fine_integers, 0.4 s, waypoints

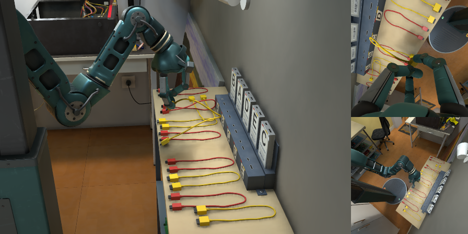R 229 -395 168, -4 -11 -99, 5 99 -11, 22, tips 0 22 124, 16 9 151, -15 8 151. Base. Camera -807 -291 688, 87 -9 -48, -10 -99 0
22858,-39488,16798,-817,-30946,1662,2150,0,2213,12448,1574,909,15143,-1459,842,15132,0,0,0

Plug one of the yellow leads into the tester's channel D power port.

23392,-39858,26763,-1836,-29479,8273,649,0,2174,12387,-571,-359,13799,689,-428,13785,-1,0,-1
